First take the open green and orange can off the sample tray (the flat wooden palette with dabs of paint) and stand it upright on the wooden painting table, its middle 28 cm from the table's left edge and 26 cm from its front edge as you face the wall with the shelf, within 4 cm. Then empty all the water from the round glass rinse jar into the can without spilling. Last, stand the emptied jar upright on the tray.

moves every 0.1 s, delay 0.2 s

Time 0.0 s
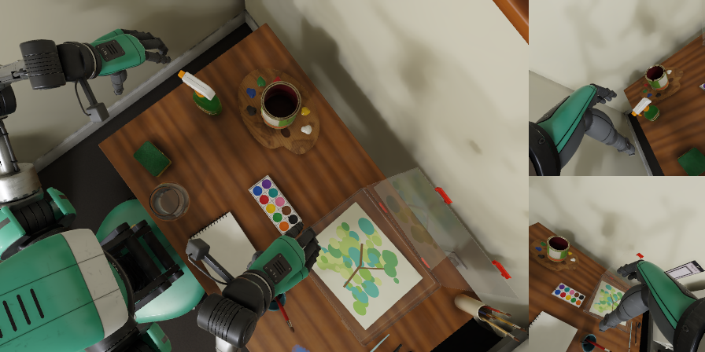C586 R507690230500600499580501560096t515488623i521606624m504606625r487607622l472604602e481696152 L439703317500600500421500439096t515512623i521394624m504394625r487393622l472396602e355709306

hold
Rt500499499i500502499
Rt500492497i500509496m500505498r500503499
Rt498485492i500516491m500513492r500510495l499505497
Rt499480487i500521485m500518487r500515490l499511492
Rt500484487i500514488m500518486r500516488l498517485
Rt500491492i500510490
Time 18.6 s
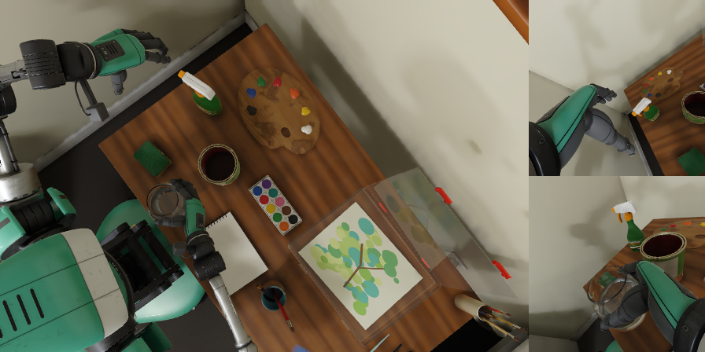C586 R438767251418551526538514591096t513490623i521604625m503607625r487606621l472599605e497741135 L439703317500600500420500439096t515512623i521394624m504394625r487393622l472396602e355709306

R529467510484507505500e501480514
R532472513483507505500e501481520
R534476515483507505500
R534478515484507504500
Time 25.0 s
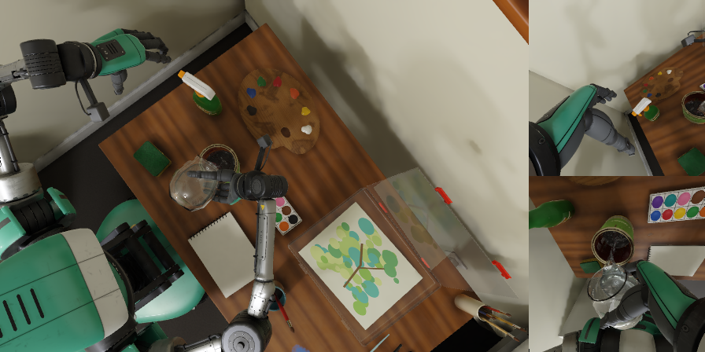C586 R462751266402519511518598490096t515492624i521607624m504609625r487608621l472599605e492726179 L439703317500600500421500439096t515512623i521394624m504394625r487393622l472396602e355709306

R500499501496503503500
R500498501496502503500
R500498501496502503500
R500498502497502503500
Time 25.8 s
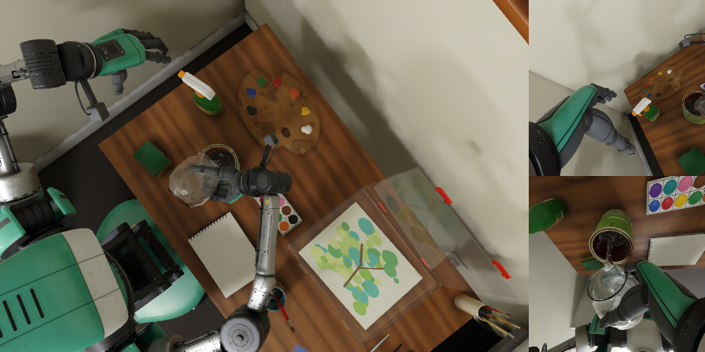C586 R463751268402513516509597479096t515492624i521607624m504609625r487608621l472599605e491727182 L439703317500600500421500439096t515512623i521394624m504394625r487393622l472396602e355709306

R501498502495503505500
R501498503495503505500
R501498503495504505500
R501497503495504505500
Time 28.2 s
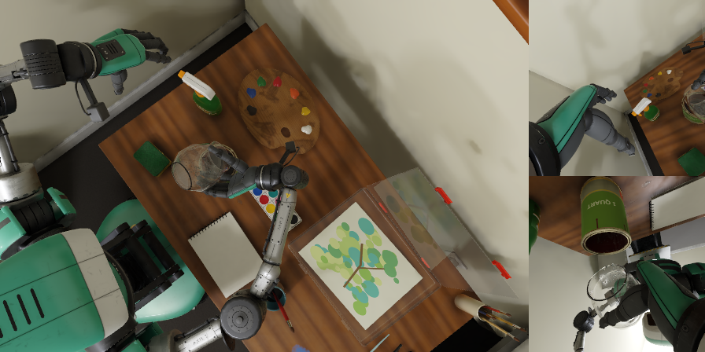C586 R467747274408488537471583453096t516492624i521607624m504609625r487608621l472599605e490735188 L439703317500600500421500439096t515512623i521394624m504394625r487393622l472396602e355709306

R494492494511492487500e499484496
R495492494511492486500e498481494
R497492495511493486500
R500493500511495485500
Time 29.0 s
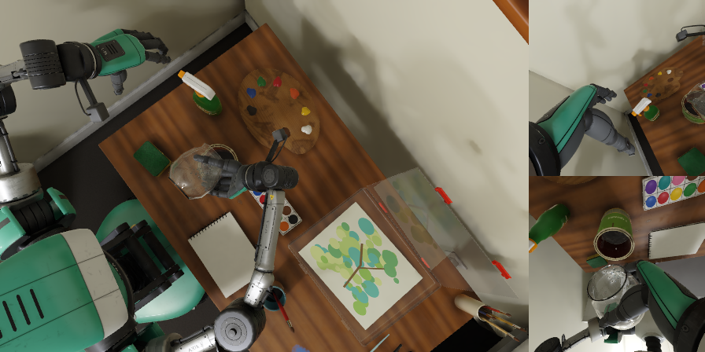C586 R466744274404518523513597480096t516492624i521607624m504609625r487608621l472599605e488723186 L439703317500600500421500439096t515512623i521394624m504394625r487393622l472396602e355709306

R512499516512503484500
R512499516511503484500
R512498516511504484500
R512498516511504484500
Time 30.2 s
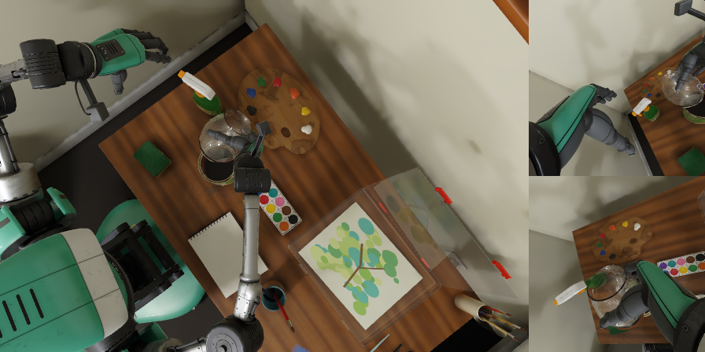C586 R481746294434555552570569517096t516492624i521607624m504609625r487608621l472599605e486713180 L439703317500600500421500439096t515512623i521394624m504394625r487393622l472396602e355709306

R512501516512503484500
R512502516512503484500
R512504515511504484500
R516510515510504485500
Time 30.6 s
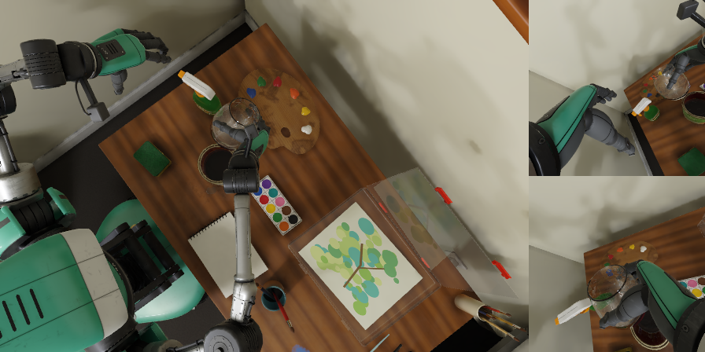C586 R487747302449558564585548524096t515492624i521606624m504609625r487608621l472599605e486711179 L439703317500600500421500439096t515512623i521394624m504394625r487393622l472396602e355709306

R520518516510503486500e495498508
R526528516510503487500
R529536517509503488500e501515515
R532540516509503488500e508529515
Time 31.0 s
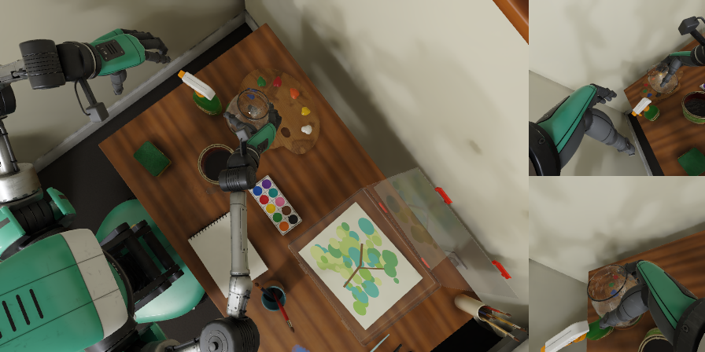C586 R495754309463557574593526526096t515492624i521606624m504609625r487608621l472599605e484710182 L439703317500600500421500439096t515512623i521394624m504394625r487393622l472396602e355710306

R532541516509502488500e512543515 Le499500500
R530540514508502489500t503547501i499473505r500493502e511546514
R526537513507503491500e507544513
R519533509505503494500e504538510
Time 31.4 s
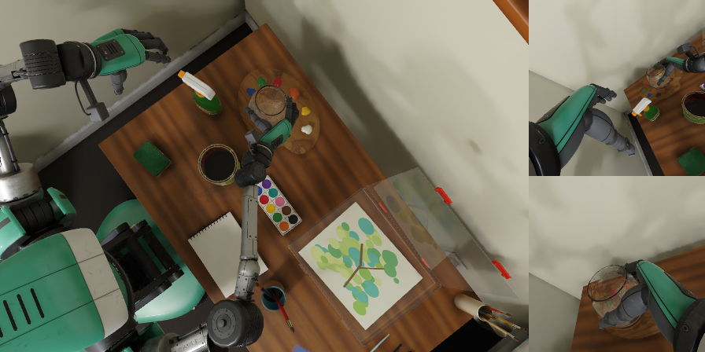C586 R507770316474553581596508526096t515492624i521606624m504609625r487608621l472599605e487725188 L439703317500600500421500439096t515512623i521394624m504394625r487393622l472396602e355709306

R512528505503502496500e503531507
R507521501e502522503
R502516500e501515502
R500511499501501500500e500509501
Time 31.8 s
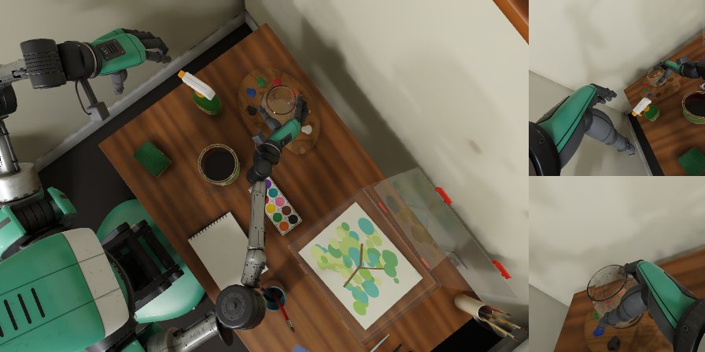C586 R513782319479551583597500525096t516491624i521606624m503609625r487607622l472599605e488737191 L439703317500600500421500439096t515512623i521394624m504394625r487393622l472396602e355709306

R499508500t501536503i500480505m500488502r501495501l500498501
Rt500512502i500493502m500496500r500498500l500500501
Rt500499500i500499500m500501500r500501500l500501500
Ri500501499m500502499r500502499l500502499
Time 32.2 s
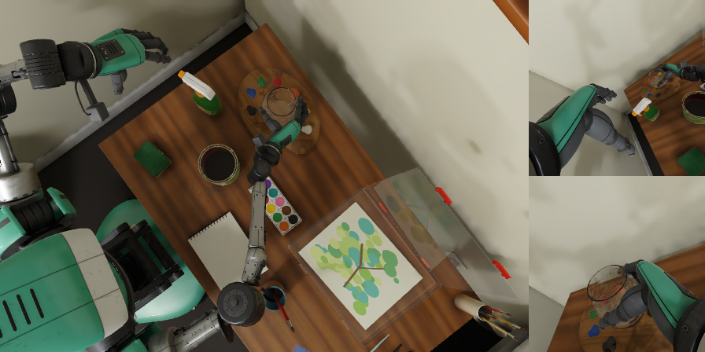C586 R513786319479550584597500524096t516490624i521607624m503608625r487607622l472598605e488740192 L439703317500600500421500439096t515512623i521394624m504394625r487393622l472396602e355709306

Rt501502501i500505498m500504499r500503499l500503498
R500499499t502503501i500503498m500504498r500503498l500504498
Rt501499499i500506496m500506496r500506497l500507496
Rt500488493i500507493m501509493r501510493l499514490
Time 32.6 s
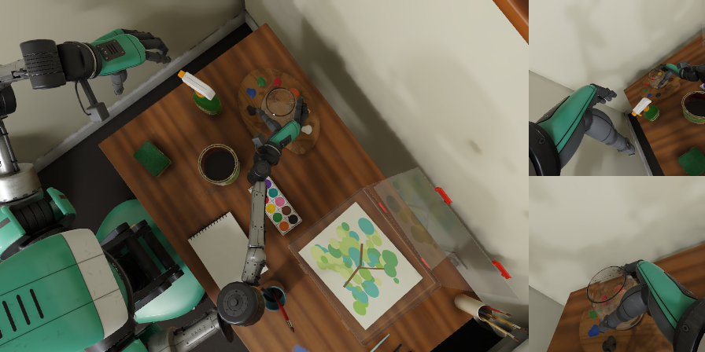C586 R513785319479550584597500524096t516486623i521610623m503611624r487610620l472602603e488740192 L439703317500600500421500439096t515512623i521394624m504394625r487393622l472396602e355709306

Rt500488492i500514488m501506495r501507495l500511491
Rt499489492i500509492m501502498r501503498
Rt499495496i500502499m500499501l500502498
Rt500501501i500496504
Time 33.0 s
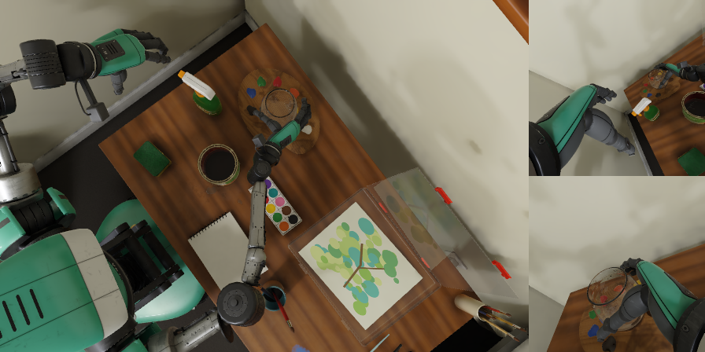C586 R513785319480550584597500524096t516474615i521621613m504619618r487618615l472613596e488740192 L439703317500600500421500439096t515512623i521394624m504394625r487393622l472396602e355709306

Rt500504503
hold
Rt500502501
hold
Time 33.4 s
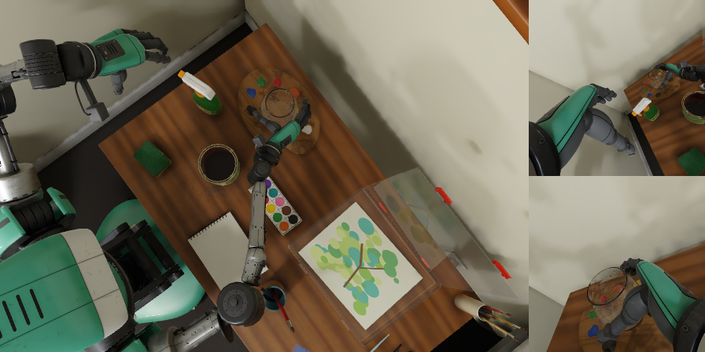C586 R513785319479550584597500524096t515475616i521617617m504617619r488618615l473612597e488740192 L439703317500600500421500439096t515512623i521394624m504394625r487393622l472396602e355709306

hold
hold
R500497497t499495497i500505497m500505496r500505496l500504497
R501494493t499497498i500503498m500503498r500503497l499506495
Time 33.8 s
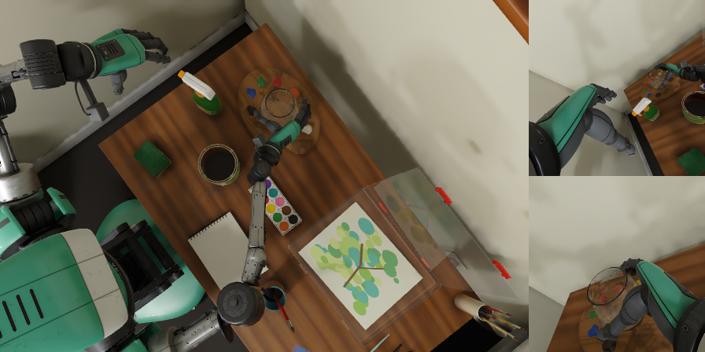C586 R513785319479550584597500524096t515477617i521617617m504617619r488618615l473612597e488740192 L439703317500600500421500439096t515512623i521394624m504394625r487393622l472396602e355709306

R503489486t499492494i500508494m500508494r500508494l498510491
R505486480t501497498i500502498m500502498r500502498l499505496
R506482475t501495495i500506494m500506494r500507495l499505495
R506479473t501496496i500504496l499504495
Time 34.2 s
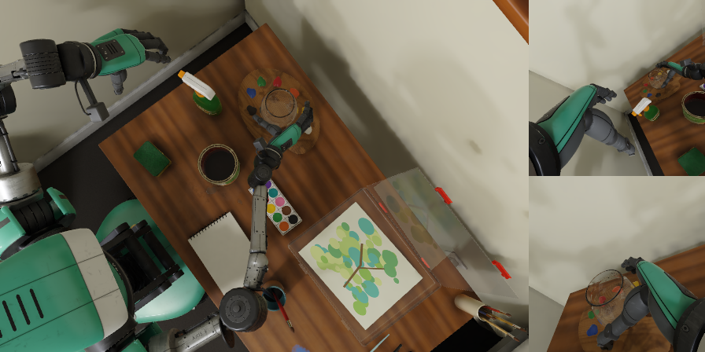C586 R514782314480550584597500523096t514469612i521623612m504624614r488624610l471620590e491737187 L439703317500600500421500439096t515512623i521394624m504394625r487393622l472396602e355709306

R506476471m500504497
R506473471
R506468472e502474472
R506464474e498469473
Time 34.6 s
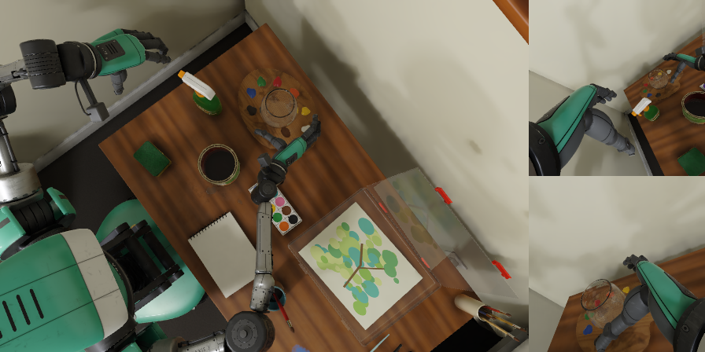C586 R517771301480550584597500523096t516465608i521627609m504628610r488629607l470623585e495730175 L439703317500600500421500439096t515512623i521394624m504394625r487393622l472396602e355709306

R505464477
R504469480
R503477486
R502485491
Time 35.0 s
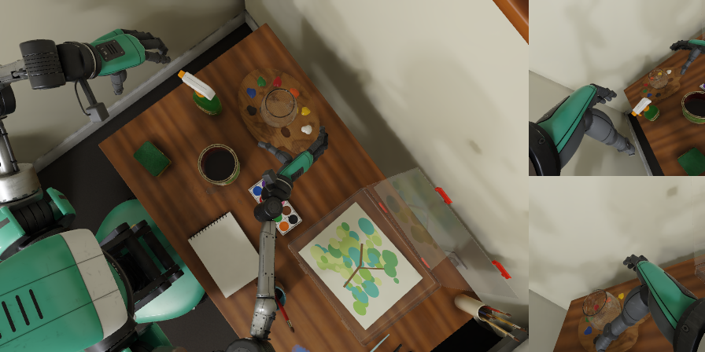C586 R519759293480550584597500523096t516465608i521627609m504628610r488629607l470624585e494720165 L438703317500600500421500439096t515512623i521394624m504394625r487393622l472396602e355709306

R500493496
hold
hold
R500499500
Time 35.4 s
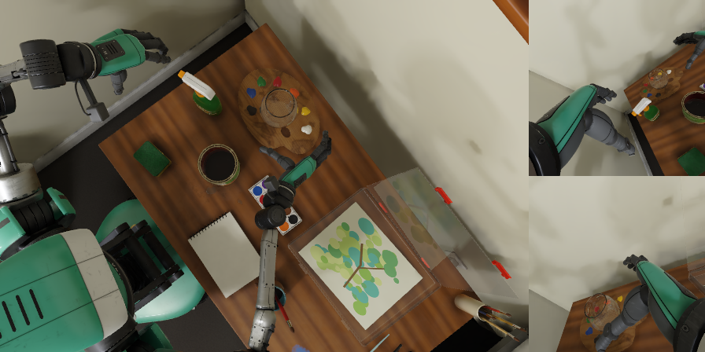C586 R520755291479550584597500524096t516465608i521627609m504628610r488629607l470624585e493717162 L439703317500600500421500439096t515512623i521394624m504394625r487393622l472396602e355709306

hold
hold
hold
hold
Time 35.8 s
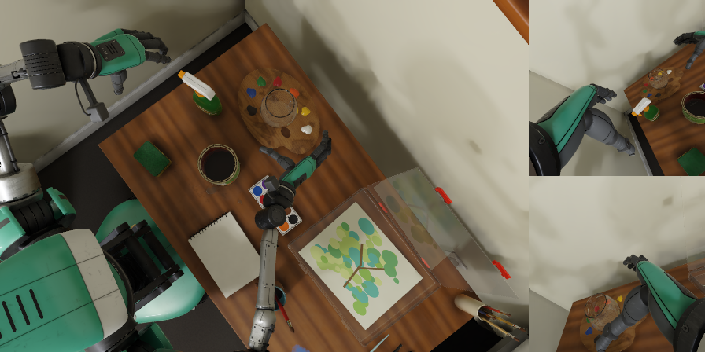C586 R520755291479550584597500524096t516465608i521627609m504628610r488629607l470624585e493717162 L439703317500600500421500439096t515512623i521394624m504394625r487393622l472396602e355709306

hold
hold
hold
hold
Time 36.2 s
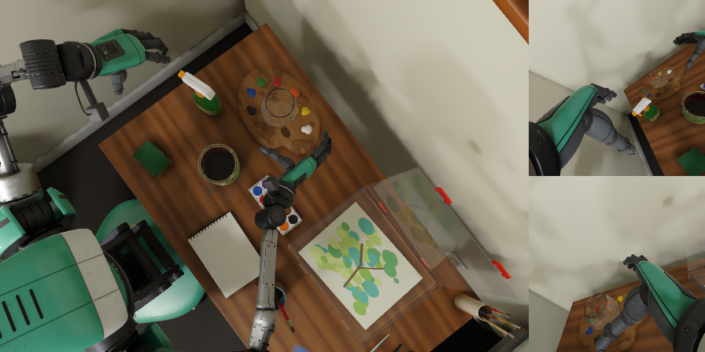C586 R520755291479550584597500524096t516465608i521627609m504628610r488629607l470624585e493717162 L439703317500600500421500439096t515512623i521394624m504394625r487393622l472396602e355709306

hold
hold
hold
hold
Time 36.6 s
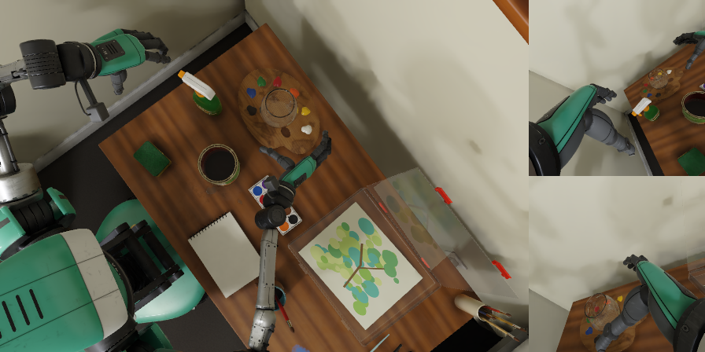C586 R520755291479550584597500524096t516465608i521627609m504628610r488629607l470624585e493717162 L439703317500600500421500439096t515512623i521394624m504394625r487393622l472396602e355709306

hold
hold
hold
hold
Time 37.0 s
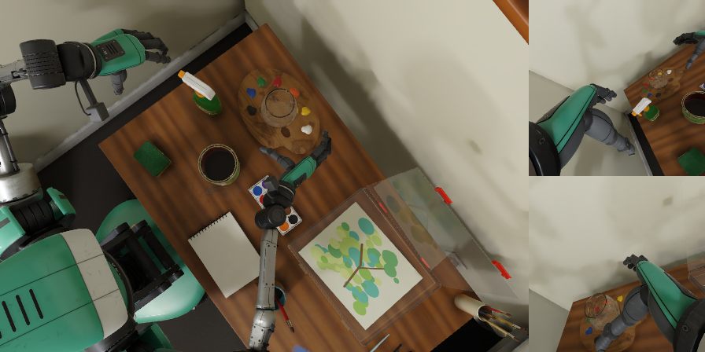C586 R520755291479550584597500524096t516465608i521627609m504628610r488629607l470624585e493717162 L439703317500600500421500439096t515512623i521394624m504394625r487393622l472396602e355709306

hold
hold
hold
hold
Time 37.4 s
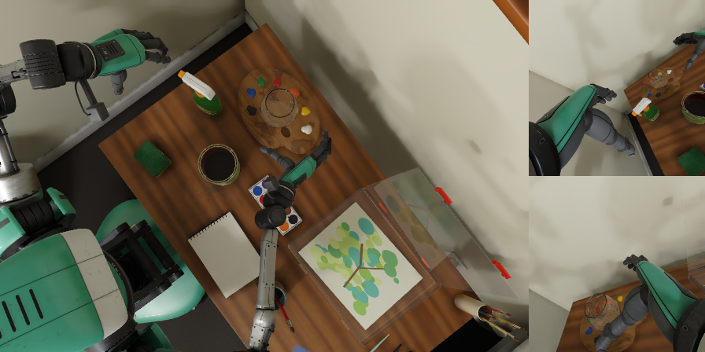C586 R520755291479550584597500524096t516465608i521627609m504628610r488629607l470624585e493717162 L439703317500600500421500439096t515512623i521394624m504394625r487393622l472396602e355709306

hold
hold
hold
hold
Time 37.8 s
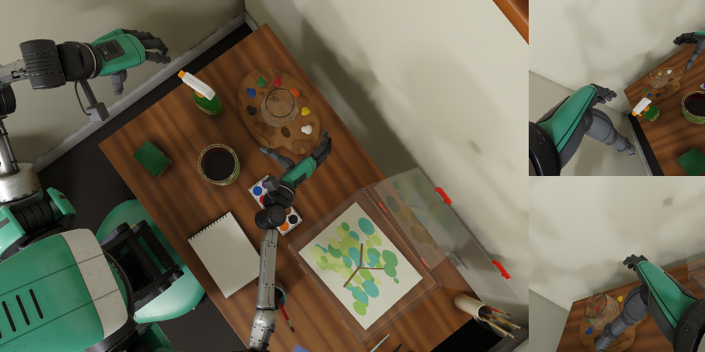C586 R520755291479550584597500524096t516465608i521627609m504628610r488629607l470624585e493717162 L439703317500600500421500439096t515512623i521394624m504394625r487393622l472396602e355709306

hold
hold
hold
hold
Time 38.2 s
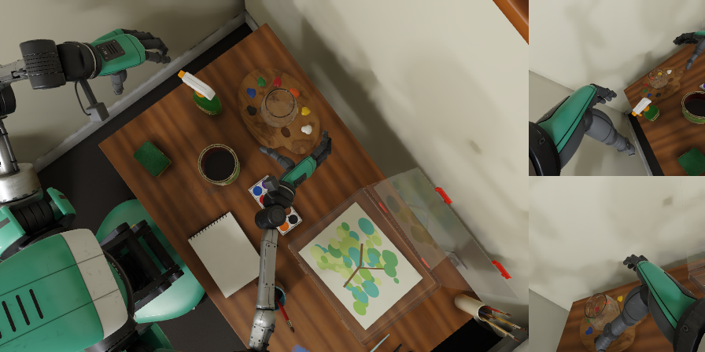C586 R520755291479550584597500524096t516465608i521627609m504628610r488629607l470624585e493717162 L439703317500600500421500439096t515512623i521394624m504394625r487393622l472396602e355709306

hold
hold
hold
hold
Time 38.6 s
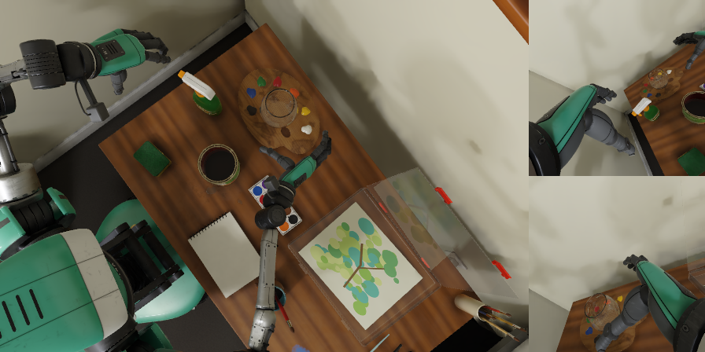C586 R520755291479550584597500524096t516465608i521627609m504628610r488629607l470624585e493717162 L439703317500600500421500439096t515512623i521394624m504394625r487393622l472396602e355709306

hold
hold
hold
hold
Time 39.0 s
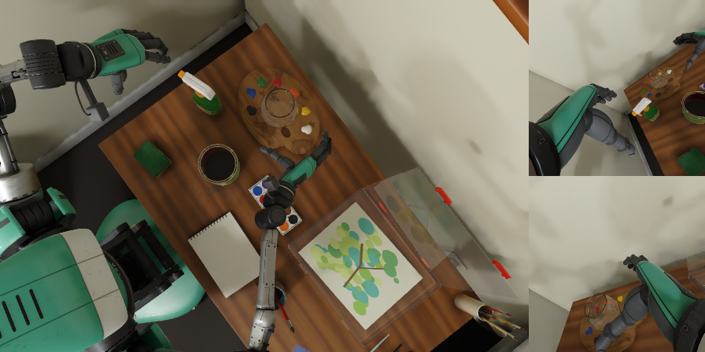C586 R520755291479550584597500524096t516465608i521627609m504628610r488629607l470624585e493717162 L439703317500600500421500439096t515512623i521394624m504394625r487393622l472396602e355709306

hold
hold
hold
hold
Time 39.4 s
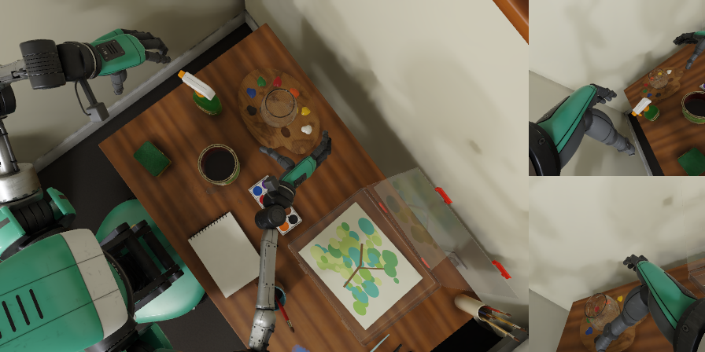C586 R520755291479550584597500524096t516465608i521627609m504628610r488629607l470624585e493717162 L439703317500600500421500439096t515512623i521394624m504394625r487393622l472396602e355709306

hold
hold
hold
hold
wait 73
done
